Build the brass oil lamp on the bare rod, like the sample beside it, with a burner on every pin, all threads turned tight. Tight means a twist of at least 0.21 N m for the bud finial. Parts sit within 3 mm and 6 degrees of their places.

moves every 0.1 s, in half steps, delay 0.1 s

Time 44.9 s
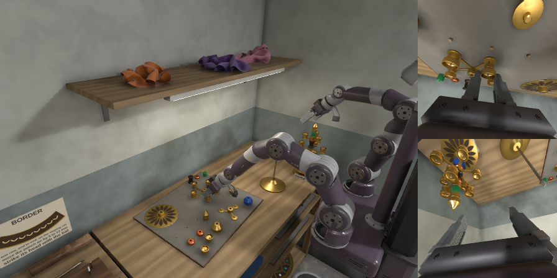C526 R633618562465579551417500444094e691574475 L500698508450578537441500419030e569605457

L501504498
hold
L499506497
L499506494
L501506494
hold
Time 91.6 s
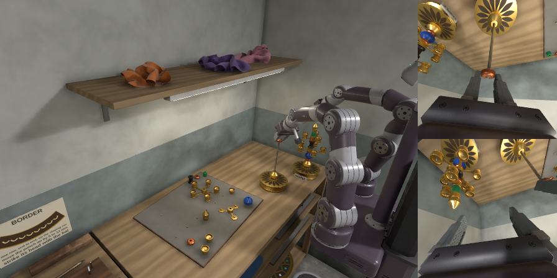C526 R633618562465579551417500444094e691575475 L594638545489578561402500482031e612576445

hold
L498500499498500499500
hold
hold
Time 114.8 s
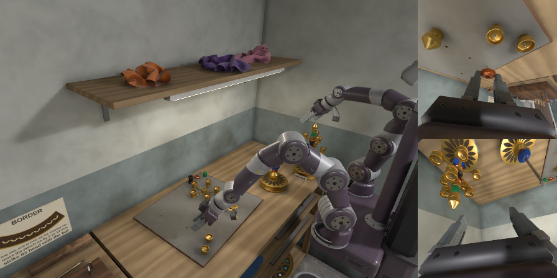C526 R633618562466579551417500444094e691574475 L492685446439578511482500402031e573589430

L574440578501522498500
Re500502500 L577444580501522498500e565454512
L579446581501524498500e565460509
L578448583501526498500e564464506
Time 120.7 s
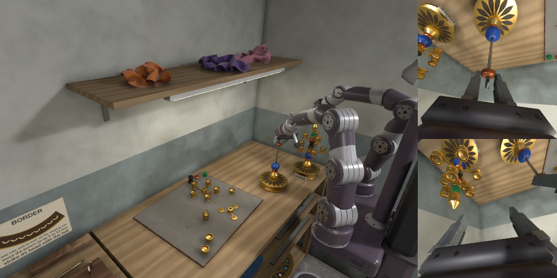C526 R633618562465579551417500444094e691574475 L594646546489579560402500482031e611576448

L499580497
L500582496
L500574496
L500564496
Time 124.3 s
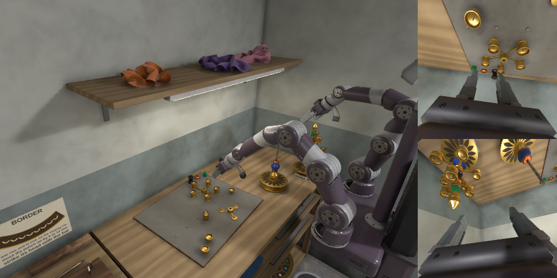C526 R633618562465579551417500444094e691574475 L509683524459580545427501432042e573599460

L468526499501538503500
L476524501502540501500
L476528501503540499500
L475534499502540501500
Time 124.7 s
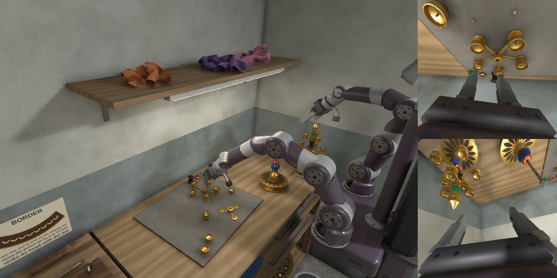C526 R633618562465579551417500444094e691574475 L502689524472579554411500454042e564609458

L476536497502532501500
L480534495502520501500
L488522497500510500500
L497508498
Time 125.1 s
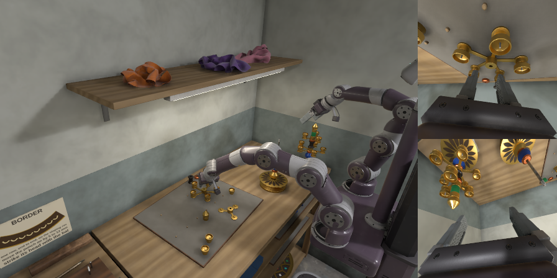C526 R633618562465579551417500444094e691574475 L497697524483579559404500472042e558618458

hold
hold
hold
hold
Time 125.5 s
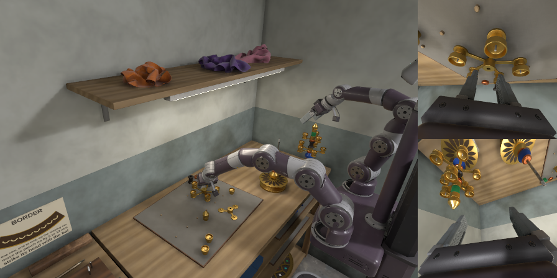C526 R633618562465579551417500444094e691574475 L497697524483579559404500473042e558619458

hold
L503498499
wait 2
L501510503500502500500
L501524506500504500500
L501530503
L500524500502502501500
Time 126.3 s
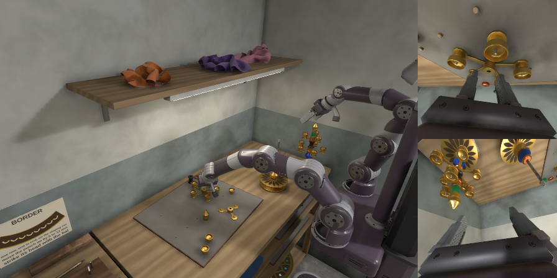C526 R633618562465579551417500444094e691574475 L497701525485579559403500475042e556622459

L501512498
hold
hold
hold
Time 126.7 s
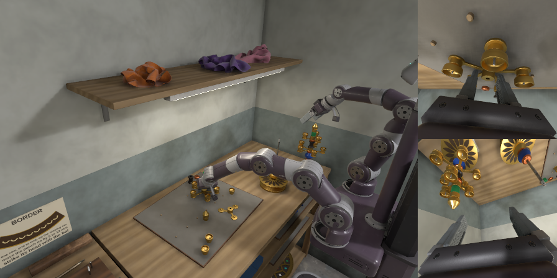C526 R633618562465579551417500444094e691574475 L497704525485579560403500475042e556623459

L502498501500500500460
L502498501500500500460
L501498498500500500467
hold
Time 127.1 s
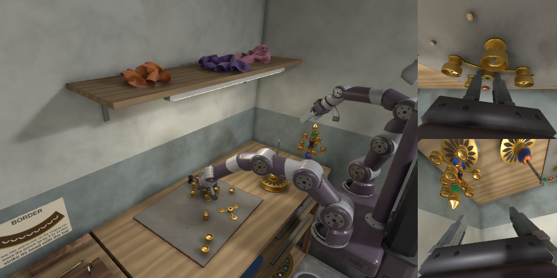C526 R633618562465579551417500444094e691574475 L497704525485579560403500475027e556623459

L501494498
L501478498500498500500
L503456499500496500500
L510428504500494500500
L521410504500490500500
L536400506501482503500
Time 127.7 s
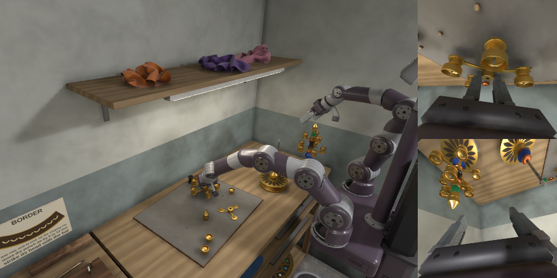C526 R633618562465579551417500444094e691574475 L498695525483579558404500472027e560614458

L549396509501476503500
L558400512500470500500
L560400513500468500500
L564402514500470500500
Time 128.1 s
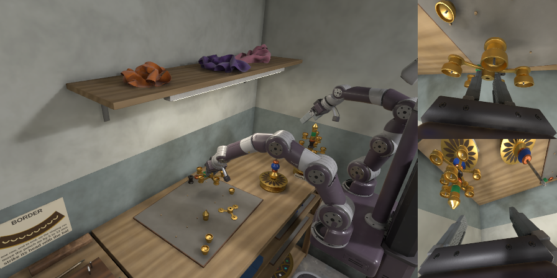C526 R633618562466579551417500444094e691574475 L508675527472579554411500454027e574597457

L569404514502474501500
L572406516502478501500
L578410518502486501500
L583416518500496500500
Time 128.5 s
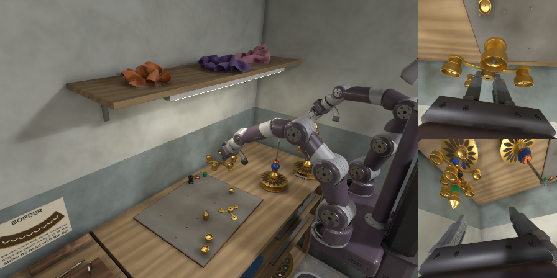C526 R633618562466579551417500444094e691574475 L522657530462579548421499439027e589585454

L586418520500506500500
L591422520502514501500
L595428521503518499500
L600436521501520498500
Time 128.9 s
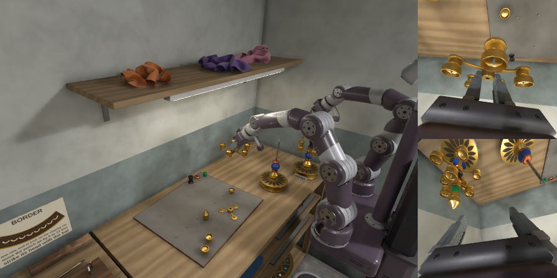C526 R633618562465579551417500444094e691574475 L540642534464579550418499443027e599579449

L604442522500522500500
L609450522502524501500
L612458524503526499500
L615468523501528498500
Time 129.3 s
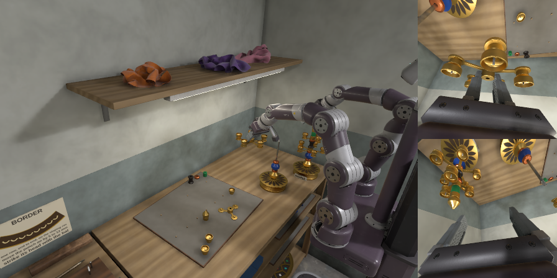C526 R633618562465579551417500444094e691574475 L561632538473579555410499456027e606576444

L615478523500528500500
L611488521500526500500
L605496520501524498500
L582500515501520498500
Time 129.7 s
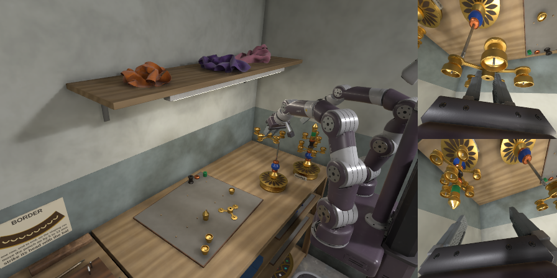C526 R633618562465579551417500444094e691574475 L584629543483579558404499473027e611575443

L556502511503514499500
L530500504502508501500
hold
hold
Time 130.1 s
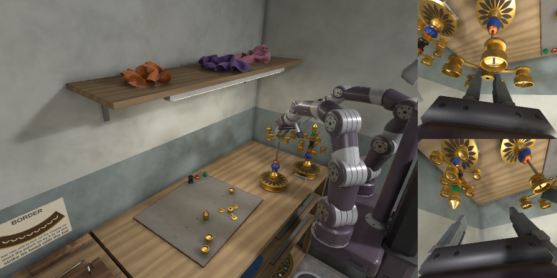C526 R633618562465579551417500444094e691574475 L594630545488579560402499481027e612575443

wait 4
L499494497
hold
hold
hold
L500498496
L499502497
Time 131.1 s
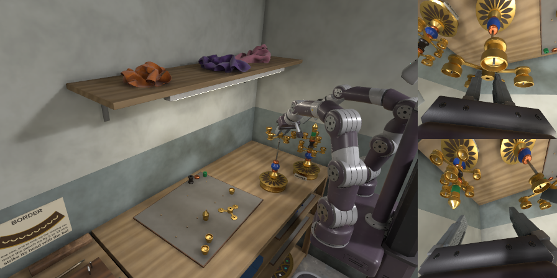C526 R633618562465579551417500444094e691574475 L594630545488579560402499482027e612575443

L499506497
L499508497
L501508498
L501506498
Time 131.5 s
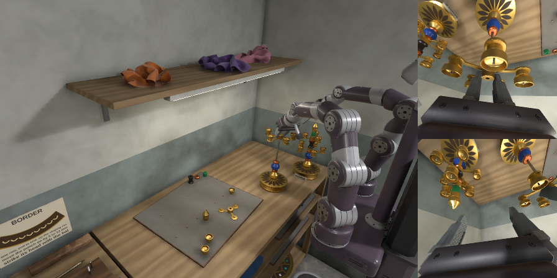C526 R633618562465579551417500444094e691574475 L594633545488579560402499481027e612576444

L502506497
L500506496
L500506496
L499506497
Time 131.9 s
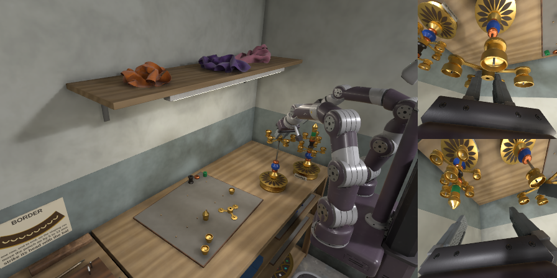C526 R633618562465579551417500444094e691574475 L594635545488579560402499482027e612576444

L499508497
L500508496
L502506497
L502506497
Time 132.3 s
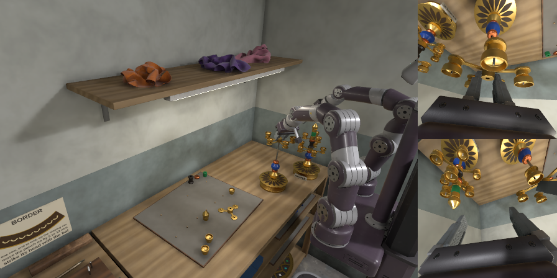C526 R633618562465579551417500444094e691574475 L594637545488579560402499481027e612576444

L500506496
hold
hold
L500504500
